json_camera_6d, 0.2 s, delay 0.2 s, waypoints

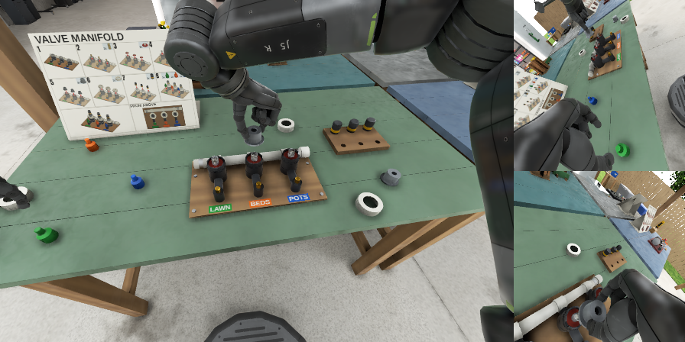R -5 -93 457, -1 66 75, 80 -44 40, 17, tips 14 24 124, 15 66 125, 7 45 62, -10 43 56, -22 42 51. L -450 73 350, -2 66 75, -79 45 -42, 28, tips 15 -17 124, 15 -77 125, 6 -43 74, -10 -40 66, -22 -40 59. Base. Head -6 41. Camera 440, 1 -66 -75
{"right": {"position": [-0.005, -0.093, 0.457], "rotation": [-0.595, -0.608, 0.525, 0.804, -0.439, 0.402], "gripper": 0.017, "thumb": [0.014, 0.024, 0.124], "index": [0.015, 0.066, 0.125], "middle": [0.007, 0.045, 0.062], "ring": [-0.010, 0.043, 0.056], "little": [-0.022, 0.042, 0.051]}, "left": {"position": [-0.450, 0.073, 0.350], "rotation": [0.619, 0.598, -0.510, -0.785, 0.455, -0.420], "gripper": 0.028, "thumb": [0.015, -0.017, 0.124], "index": [0.015, -0.077, 0.125], "middle": [0.006, -0.043, 0.074], "ring": [-0.010, -0.040, 0.066], "little": [-0.022, -0.040, 0.059]}, "base": [0.000, 0.000, 0.000], "head": [-0.100, 0.720]}

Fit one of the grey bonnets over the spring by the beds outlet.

{"right": {"position": [-0.006, -0.093, 0.461], "rotation": [-0.600, -0.604, 0.524, 0.800, -0.446, 0.402], "gripper": 0.002, "thumb": [0.016, 0.042, 0.119], "index": [0.018, 0.050, 0.120], "middle": [0.007, 0.045, 0.062], "ring": [-0.010, 0.043, 0.056], "little": [-0.021, 0.042, 0.051]}, "left": {"position": [-0.450, 0.071, 0.353], "rotation": [0.624, 0.591, -0.511, -0.781, 0.459, -0.423], "gripper": 0.027, "thumb": [0.015, -0.018, 0.124], "index": [0.015, -0.077, 0.125], "middle": [0.006, -0.043, 0.074], "ring": [-0.010, -0.040, 0.066], "little": [-0.022, -0.040, 0.059]}, "base": [0.000, 0.000, -0.001], "head": [-0.100, 0.719]}
